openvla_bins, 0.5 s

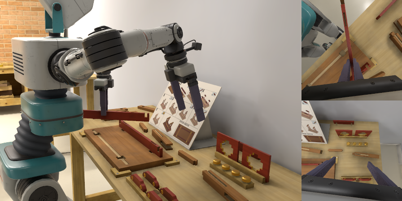R 131 36 991, 28 91 31, 33 22 -92, 128. L -220 56 1429, -1 97 23, 15 -23 96, 12. Base. Camera 494, 1 -97 -22

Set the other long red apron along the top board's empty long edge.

128 128 128 128 128 128 255 134 144 75 128 196 143 0 128 128 128
